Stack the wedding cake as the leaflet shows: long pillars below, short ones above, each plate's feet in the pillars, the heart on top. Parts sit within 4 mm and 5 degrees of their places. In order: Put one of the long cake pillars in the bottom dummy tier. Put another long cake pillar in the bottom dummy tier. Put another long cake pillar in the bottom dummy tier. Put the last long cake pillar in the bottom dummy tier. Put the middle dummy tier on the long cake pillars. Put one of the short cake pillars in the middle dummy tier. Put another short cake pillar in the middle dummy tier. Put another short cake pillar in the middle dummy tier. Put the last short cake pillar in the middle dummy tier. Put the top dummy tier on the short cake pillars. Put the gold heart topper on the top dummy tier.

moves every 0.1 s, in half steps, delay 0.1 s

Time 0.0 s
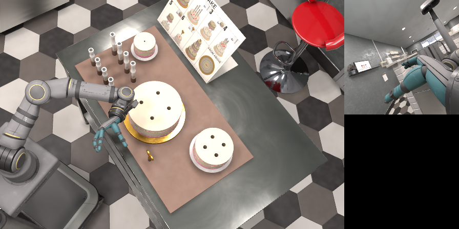C568 R474816348528505404411463472081t513490603i518589604m503590605e406821400

hold
B502497495
B508490483
B516480466
B523470450
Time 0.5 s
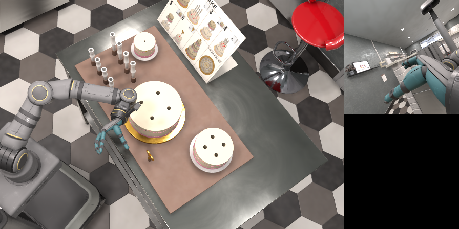C568 R477816344525505403410463475081t513490603i518589604m503590605e409821399

B528463438
B531459431
B531458429
B530460432
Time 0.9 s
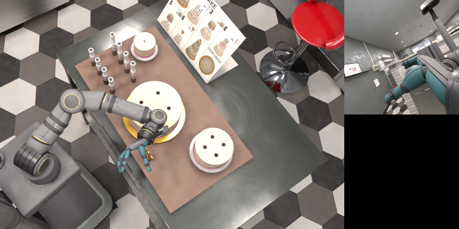C568 R498816325507505400408463492081t513490603i518589604m503590605e437821392

B527464440
B521472453
B514482469
B506492486
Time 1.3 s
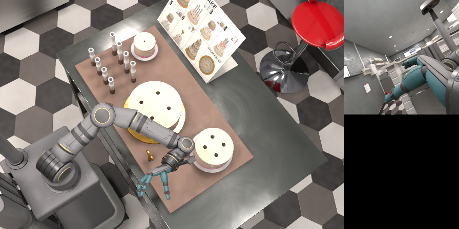C568 R513817304491505401408462507081t513490603i518589604m503590605e465821379

hold
hold
hold
hold
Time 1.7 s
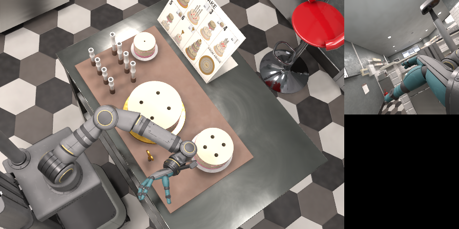C568 R513816303490505401408463508081t513490603i518589604m503590605e469821377

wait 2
E508498
E531494
E560489
E580485
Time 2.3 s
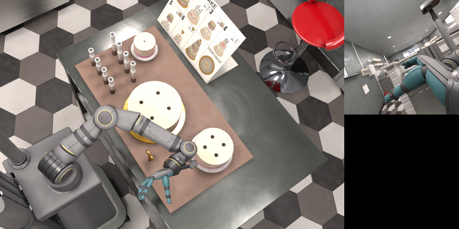C568 R513816303490505401408463508081t513490603i518589604m503590605e469821377

E580485
E557489
hold
hold
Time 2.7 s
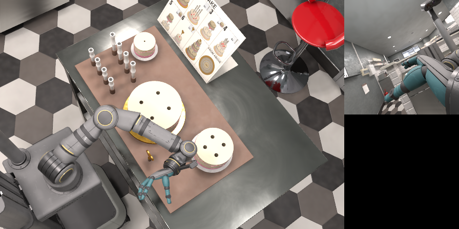C568 R513816303490505401408463508081t513490603i518589604m503590605e469821377

hold
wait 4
Ri499500500m500496500
Ri498500500m500476497
Ri496500500m501455480
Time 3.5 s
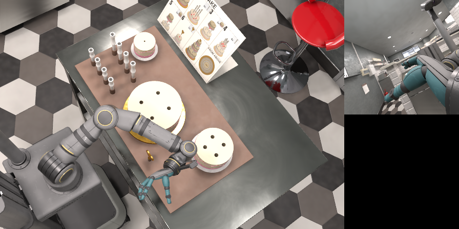C568 R513816303490505401408463508081t513490603i517589604m503587605e469821377

Ri496500500m501454466
Rm501472462
Rm501489475
hold
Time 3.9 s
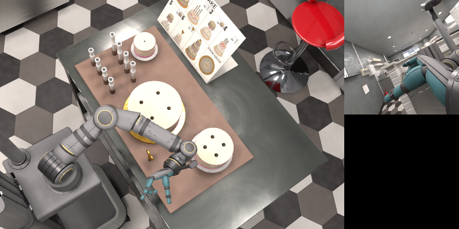C568 R513816303490505401408463508061t513490603i513588604m505538569e469821377

Rm500499496
hold
R499500497
R498502490502502505500
R495504481506504511500e502490490
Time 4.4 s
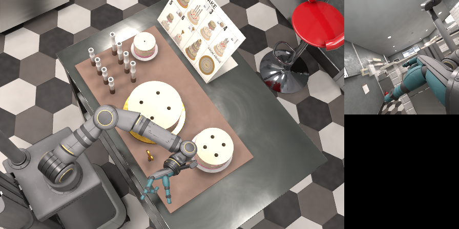C568 R513816303490505401408463508060t513489603i513588604m505536562e469821377

R494508469510506517500e506482481
R493510457514506524500e504474476
R490516448518506530500e507470470
R489520441521506536500e505466463
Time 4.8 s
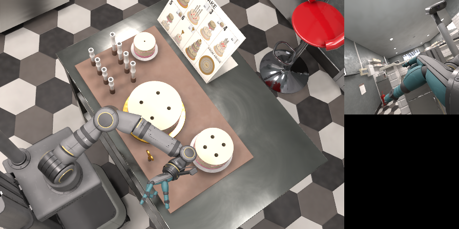C568 R511818298486509401412453508060t513489603i513588604m505536562e469818374

R487524435525506542500e503460458
R486526433529504548500e500454450
R489530432534500552500e494448445
R492532435535494555500e487444440
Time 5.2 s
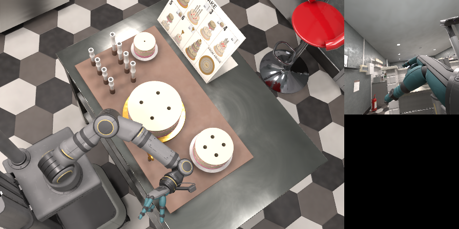C568 R509822286478519404427431503060t513489603i513588604m505536562e470812366

R497532442537488556500e480442436
R504528451538480558500e471438432
R514520464535474559500e458438431
R524508480531464558500e447436433
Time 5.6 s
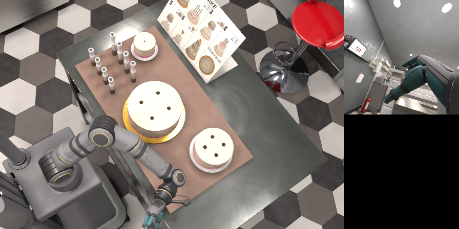C568 R508829275474532409457412481060t513489603i513588604m505536562e467801355

R539496502524454554500e438440438
R562484534511442549500e435448449
R593482581498428539500e447464466
R623490637490414528500e467480485
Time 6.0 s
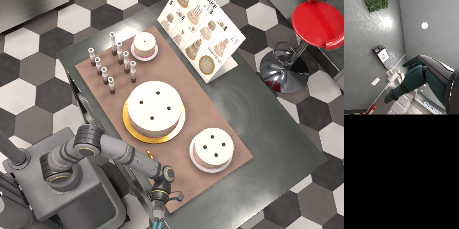C568 R515830275485539409498408461060t513489603i513588604m505536562e457790343

R638502692487404519500e486492498
R634508736486396511500e498498505
R611504770487392505500e500502504
R575496795489388500500e499500506
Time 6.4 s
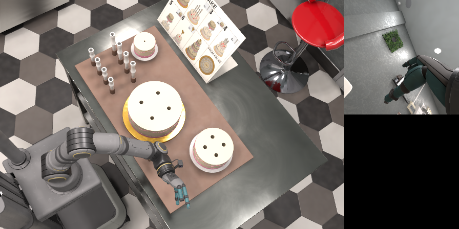C568 R540829306533533412531408477060t513489603i513588604m505536562e453788342

R534482814492388494500e498500505
R488468825493386490500e496498505
R441454822496386485500e495498502
R397442809499386482500e494496499
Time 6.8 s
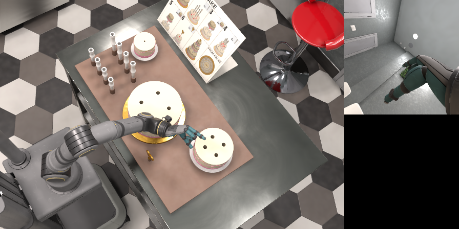C568 R548825372587526459533406511060t513489603i513588604m505536562e452788343

R357434784506388481500e493496497
R324426755511390481500e492496492
R296418720513390481500e491496490
R275414683513396481500e491494485
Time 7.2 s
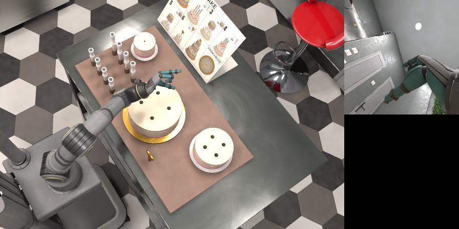C568 R526813420597516518512403523060t513489603i513588604m505536562e451787343

R290428635512408492500e502498481
R374474573510440526500e530514467
R494534508504480570500e561532450
R580582463498508598500e574546441
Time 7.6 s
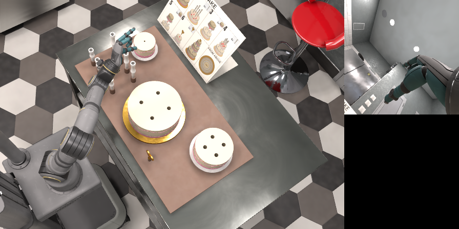C568 R488801448573510567497402518060t513489603i513588604m505536562e451787340

R597604444495516605500e571552437
R573604445496514599500e561556437
R544592450498506593500e551556439
R521576457503500587500e542556440
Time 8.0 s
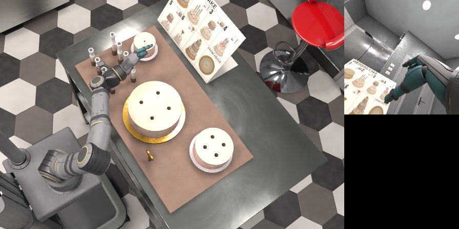C568 R501819440557553563556419518060t513489603i513588604m505536562e464796328

R504556462508496580500e534554443
R490538467513492574500e526552446
R483522473515490566500e518548449
R480508476519490556500e514546454
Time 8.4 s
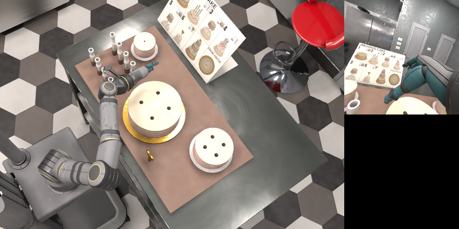C568 R502831433522572566589457517060t513489603i513588604m505536562e471806318

R478496480518490547500
R479490482519490541500
R482486486518490534500
R486486487514492528500
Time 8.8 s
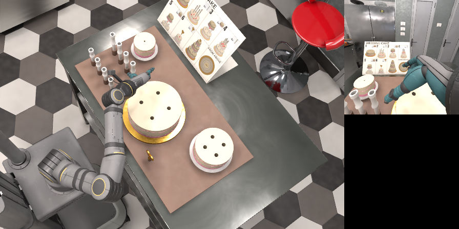C568 R497831430495566575597486519060t513489603i513588604m505536562e473814310

R490486489513494521500
R494488493509496515500
R497492497505496509500
hold
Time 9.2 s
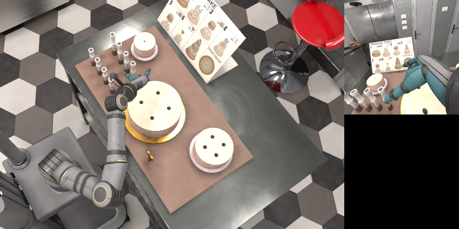C568 R494828428482558580597498523060t513489603i513588604m505536562e474819306

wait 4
R503500499
hold
hold
hold
R502512505500498500500t500503501i500497501
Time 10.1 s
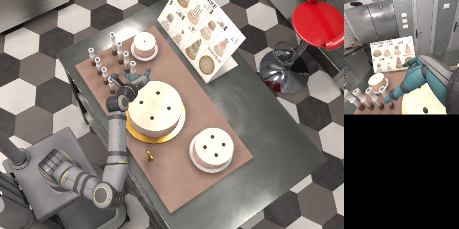C568 R494828427481557580597500524060t513489603i513588604m505536562e474819306

R503528512500492500500t500508501i500491501
R504550526500486500500t500511501i500488501
R507568534500480500500t500512501i500490500
R506580542500476500500t500511500
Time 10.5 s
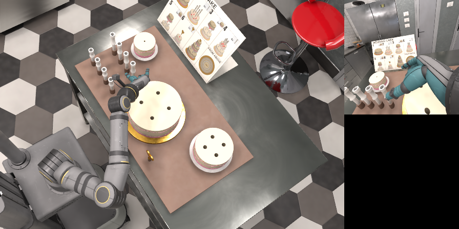C568 R494832430477557579596500528049t513497605i513579607m505536562e475821307

R505582544500476500500t500511500i500494499
R499566541500482500500t500511500i500490500
R495548535500490500500t500502500i500496500
R494528524t500509499i500491499m500500499
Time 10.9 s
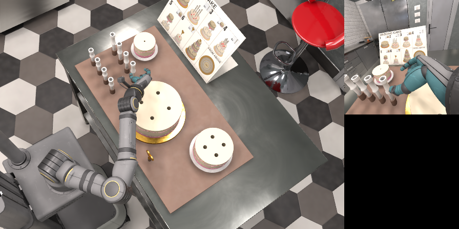C568 R494847437466557575591500541031t513510605i513569606m505536562e480828312

R494516515t500499500i500498500m501500500
R496506509t500503500i500496500
R498504505t500506499i500493499
Rt501521496i502479495m500500498
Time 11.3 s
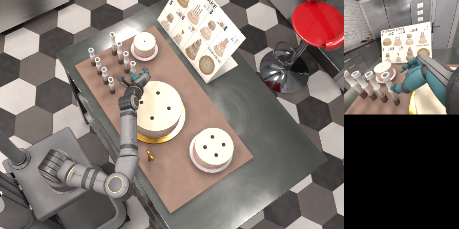C568 R493851441465557574590500543024t513513605i513564606m505536562e482829315

Rt500501500i500499500m499500500
Ri499507501
Rm500500501
hold
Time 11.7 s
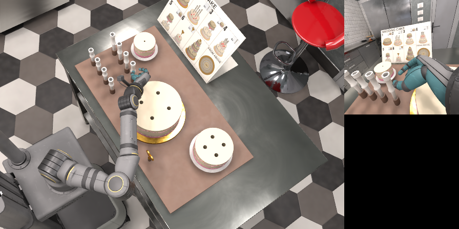C568 R493851441465557574590500543014t513520604i513557605m505536562e482829316

R499500502t500499500
R496506509
R492512518
R488520527
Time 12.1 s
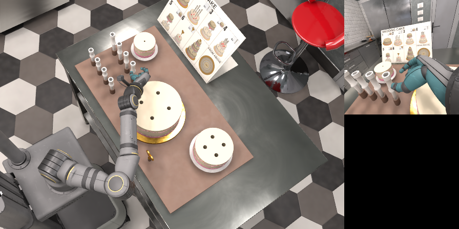C568 R492852442465557574590500543021t513516604i513563605m505536562e483829317

R485524533t500503500i500498500e515520531
R484524530t500505500i500495500
R489518526t500505500
R494510513t500505500i500495500
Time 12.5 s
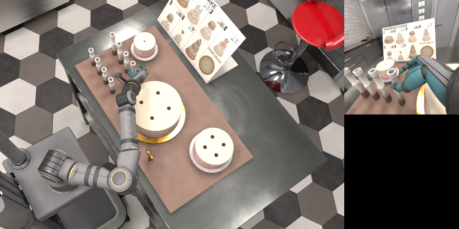C568 R490856448465557574590500543016t513519604i513560605m505536562e485832322

R498504505t500504500i500495500
Rt500504500i500495500
Rt500504500i500495500
Rt500504500i501495500
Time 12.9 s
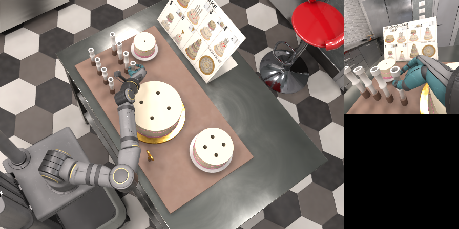C568 R489857449465557574590500543010t513523604i513555605m505536562e485832323

Rt500504500i501495500
Rt500501499i500498499
Rt500506498i500494498m500500499
Rt500510497i501491497m500500497
